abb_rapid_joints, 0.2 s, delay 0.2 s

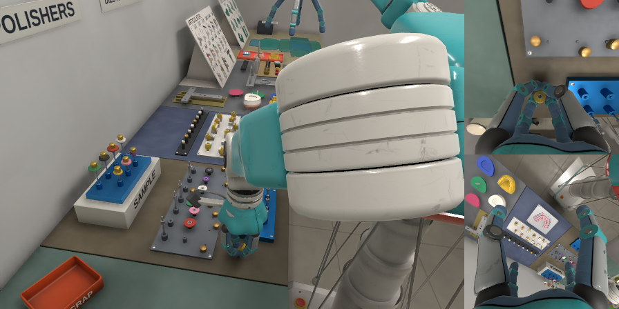R joints 113 73 -75 115 123 -97 -21, 355 -223 1182, 0 0 -100, 0 100 0, 126, tips 0 -73 123, 72 0 123, 0 72 123, -72 0 123. L joints 93 70 -114 124 -97 55 32, 363 287 871, 1 0 -100, 78 -63 1, 0, tips 0 5 124, 8 0 124, 0 -6 124, -7 0 124. Torso joints 453. Camera 293 676 1341, 20 -81 -55, -96 -26 4
T_ROB_R: MoveAbsJ [112.7,72.6,-75.2,115.0,123.4,-97.1,-21.1], vmax, fine, tool0;
T_ROB_R: g_MoveTo 126.1;
T_ROB_R: Set_thumb [0.0,-72.5,123.2];
T_ROB_R: Set_index [72.4,0.0,123.3];
T_ROB_R: Set_middle [0.0,72.4,123.3];
T_ROB_R: Set_ring [-72.4,0.0,123.3];
T_ROB_L: MoveAbsJ [92.9,70.0,-113.5,124.2,-96.5,54.6,32.0], vmax, fine, tool0;
T_ROB_L: g_MoveTo 0.0;
T_ROB_L: Set_thumb [0.0,5.4,124.3];
T_ROB_L: Set_index [7.7,0.0,124.2];
T_ROB_L: Set_middle [0.0,-6.1,124.4];
T_ROB_L: Set_ring [-7.2,0.0,124.3];
Set_torso [452.8];

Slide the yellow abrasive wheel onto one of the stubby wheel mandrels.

T_ROB_L: MoveAbsJ [92.0,69.3,-113.7,123.7,-97.6,54.0,32.7], vmax, fine, tool0;
T_ROB_L: g_MoveTo 0.5;
T_ROB_L: Set_thumb [0.0,3.4,122.2];
T_ROB_L: Set_index [3.7,0.0,121.2];
T_ROB_L: Set_middle [0.0,-2.1,121.4];
T_ROB_L: Set_ring [-3.2,0.0,121.3];
